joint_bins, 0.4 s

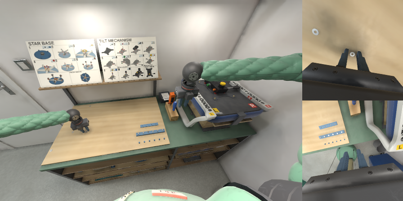R joints 107 61 -108 136 93 -82 70, 536 -233 1109, 0 0 -100, 6 -100 0, 26. L joints 76 69 -112 103 75 -57 58, 640 497 764, 0 0 -100, 32 -95 0, 26. Torso joints 769. Base. Head -6 43. Camera 142 -8 1533, 72 -7 -69, -10 -100 0

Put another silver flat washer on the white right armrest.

128 128 128 128 128 128 128 59 128 128 128 128 128 128 128 0 128 128 128 128 128 128
